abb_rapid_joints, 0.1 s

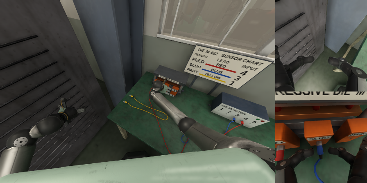R joints 29 13 -38 72 63 -75 98, 672 -314 48, 42 -50 -76, -65 -74 13, 32, tips 0 -26 129, 23 102 130, 0 24 131, -23 103 129. L joints -23 32 24 135 -53 -52 155, 476 370 167, 75 6 -66, 0 -100 -9, 31, tips 0 25 129, 23 -102 129, 0 -24 131, -23 -103 129. Torso joints 768. Base. Camera 130 -6 719, 63 -6 -77, -9 -100 0
T_ROB_R: MoveAbsJ [29.5,12.6,-38.3,71.7,62.7,-75.0,98.2], vmax, fine, tool0;
T_ROB_R: g_MoveTo 31.8;
T_ROB_R: Set_thumb [0.0,-25.6,129.1];
T_ROB_R: Set_index [23.0,101.7,130.1];
T_ROB_R: Set_middle [0.0,23.9,130.9];
T_ROB_R: Set_ring [-23.0,102.9,128.9];
T_ROB_L: MoveAbsJ [-23.2,32.1,23.5,135.3,-52.6,-52.4,155.1], vmax, fine, tool0;
T_ROB_L: g_MoveTo 31.5;
T_ROB_L: Set_thumb [0.0,25.4,128.9];
T_ROB_L: Set_index [23.0,-102.3,129.3];
T_ROB_L: Set_middle [0.0,-23.8,130.9];
T_ROB_L: Set_ring [-23.0,-102.7,129.0];
Set_torso [767.5];
Set_base [0.0,0.0,0.0];

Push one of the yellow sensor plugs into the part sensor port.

T_ROB_R: MoveAbsJ [30.0,17.4,-42.8,74.3,54.0,-79.4,110.3], vmax, fine, tool0;
T_ROB_R: g_MoveTo 32.1;
T_ROB_R: Set_thumb [0.0,-25.5,129.2];
T_ROB_R: Set_index [23.0,103.2,129.4];
T_ROB_R: Set_middle [0.0,24.7,131.3];
T_ROB_R: Set_ring [-23.0,103.6,128.2];
T_ROB_L: MoveAbsJ [-23.2,32.0,23.5,135.3,-52.5,-52.4,155.0], vmax, fine, tool0;
T_ROB_L: g_MoveTo 31.7;
T_ROB_L: Set_thumb [0.0,25.3,128.9];
T_ROB_L: Set_index [23.0,-102.2,129.4];
T_ROB_L: Set_middle [0.0,-23.9,130.9];
T_ROB_L: Set_ring [-23.0,-103.1,128.6];
Set_base [-0.1,0.0,0.0];
